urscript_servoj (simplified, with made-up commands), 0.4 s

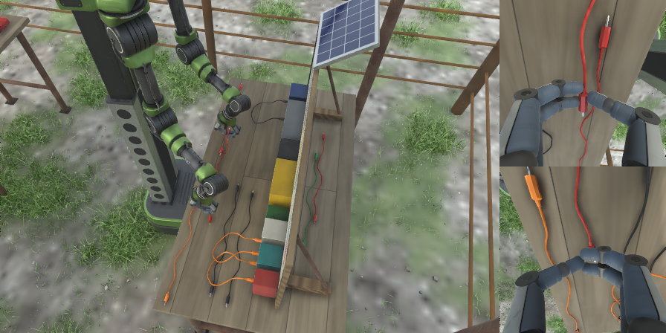R joints 43 -3 85 -23 -112 -39, 280 -459 895, 4 -1 -100, 99 -12 4, 0, tips 0 -7 130, 12 5 131, -12 5 131. L joints -41 5 75 23 -111 38, 325 -40 891, 4 -1 -100, -100 9 -4, 6, tips 0 14 127, 12 -8 130, -12 -10 131. Torso joints 838. Base. Camera 526 -1125 2248, -5 56 -83, 100 9 0
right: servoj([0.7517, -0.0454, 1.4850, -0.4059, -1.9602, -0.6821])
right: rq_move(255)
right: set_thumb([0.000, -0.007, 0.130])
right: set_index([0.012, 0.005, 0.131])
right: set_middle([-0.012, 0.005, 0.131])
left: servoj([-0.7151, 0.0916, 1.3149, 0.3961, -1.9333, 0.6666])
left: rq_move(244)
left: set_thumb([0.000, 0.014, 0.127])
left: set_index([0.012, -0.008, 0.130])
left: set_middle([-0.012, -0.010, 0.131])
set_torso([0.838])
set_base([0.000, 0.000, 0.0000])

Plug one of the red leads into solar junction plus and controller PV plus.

right: servoj([0.7777, -0.0615, 1.5343, -0.4191, -1.9371, -0.7002])
right: rq_move(207)
right: set_thumb([0.000, -0.021, 0.130])
right: set_index([0.012, 0.020, 0.131])
right: set_middle([-0.012, 0.020, 0.131])
left: servoj([-0.7308, 0.1032, 1.2684, 0.3950, -1.9002, 0.6597])
left: rq_move(255)
left: set_thumb([0.000, 0.006, 0.123])
left: set_index([0.012, -0.002, 0.126])
left: set_middle([-0.012, -0.002, 0.126])
set_base([0.000, 0.000, -0.0001])
